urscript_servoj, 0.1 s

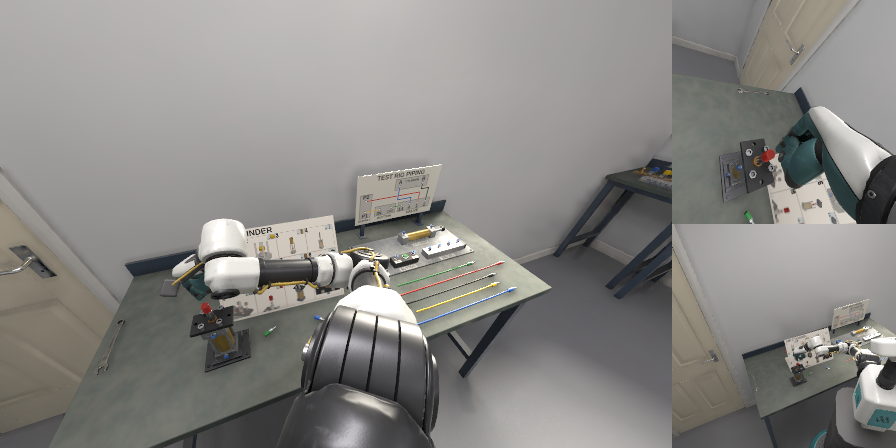R joints 1 59 138 39 -83 45, 417 -331 1118, 9 2 -100, 99 -8 9, 0, tips 21 45 80, 17 47 124, 6 44 74, -10 40 66, -22 38 59. Torso joints 444. Base. Head -74 35. Camera 14 -91 1564, 22 -79 -57, -96 -27 0
servoj([0.0188, 1.0281, 2.4074, 0.6844, -1.4437, 0.7802])
rq_move(255)
set_thumb([0.021, 0.045, 0.080])
set_index([0.017, 0.047, 0.124])
set_middle([0.006, 0.044, 0.074])
set_ring([-0.010, 0.040, 0.066])
set_little([-0.022, 0.038, 0.059])
set_torso([0.444])
set_base([0.000, 0.000, 0.0000])
set_head([-1.3001, 0.6077])

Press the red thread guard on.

servoj([0.0312, 0.7832, 2.4365, 0.4113, -1.5802, 0.7669])
set_thumb([0.022, 0.045, 0.081])
set_index([0.017, 0.048, 0.124])
set_ring([-0.010, 0.040, 0.067])
set_base([0.000, 0.000, 0.0001])
set_head([-1.2986, 0.6083])
